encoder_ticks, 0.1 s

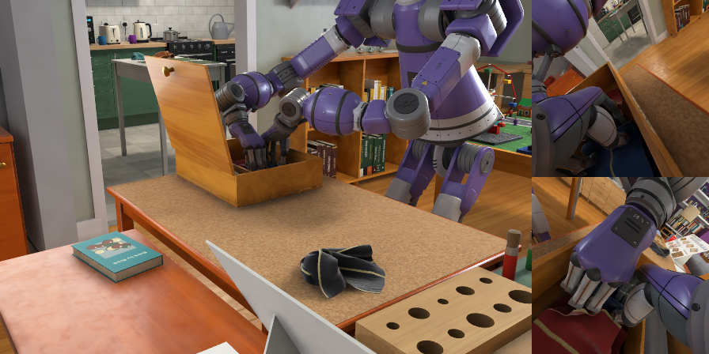R joints 59 40 -42 81 86 -75 -70, 481 -175 815, 0 0 -100, 0 100 0, 18, tips 15 30 124, 21 63 125, 4 63 126, -12 63 121. L joints 69 4 -71 81 59 -61 -26, 404 -175 816, 0 0 -100, 0 100 0, 18, tips 15 -30 125, 21 -63 125, 4 -63 125, -13 -63 122. Torso joints 454. Base. Camera 1254 1000 1239, -54 -78 -30, -82 57 -1
2725,2502,1567,2974,3022,1192,1251,18,15,30,124,21,63,125,4,63,126,-12,63,121,2832,2095,1245,2973,2721,1356,1749,18,15,-30,125,21,-63,125,4,-63,125,-13,-63,122,454,0,0,2048

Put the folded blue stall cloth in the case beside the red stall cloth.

2725,2502,1567,2974,3022,1192,1251,18,15,31,124,21,63,125,4,63,126,-12,62,121,2833,2093,1245,2969,2725,1355,1744,17,15,-31,124,21,-63,125,4,-63,125,-13,-64,122,454,0,0,2048
